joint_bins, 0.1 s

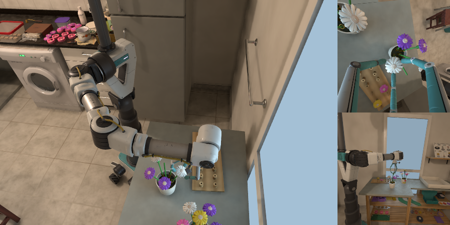R joints 96 26 -99 56 -79 106 46, 585 -172 213, -32 -12 -94, -92 29 27, 50, tips 0 -32 199, 28 16 199, -26 14 199. Torso joints 443. Base. Camera 907 -568 1127, -47 50 -73, 76 65 -5

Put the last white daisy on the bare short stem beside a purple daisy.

127 129 128 129 128 127 128 52 128 128 128 128 128 128 128 128 128 128 128 128 128
